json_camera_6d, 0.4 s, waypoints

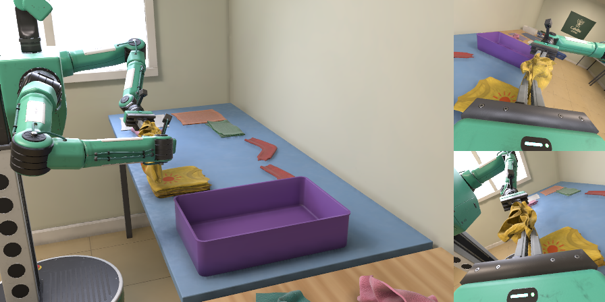R -244 -33 1643, -22 -12 97, 97 9 23, 7. L -291 -76 1759, 46 50 -73, -85 2 -52, 7. Base. Camera 740, -2 -94 -34
{"right": {"position": [-0.244, -0.033, 1.643], "rotation": [0.114, -0.989, -0.097, 0.969, 0.089, 0.232], "gripper": 0.007}, "left": {"position": [-0.291, -0.076, 1.759], "rotation": [0.249, -0.866, -0.434, -0.851, 0.018, -0.525], "gripper": 0.007}, "base": [0.000, 0.000, 0.000]}

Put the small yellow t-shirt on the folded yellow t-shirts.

{"right": {"position": [-0.246, -0.006, 1.646], "rotation": [0.282, -0.958, -0.046, 0.949, 0.272, 0.163], "gripper": 0.007}, "left": {"position": [-0.296, -0.054, 1.768], "rotation": [0.398, -0.856, -0.331, -0.756, -0.102, -0.647], "gripper": 0.006}, "base": [0.000, 0.000, 0.000]}
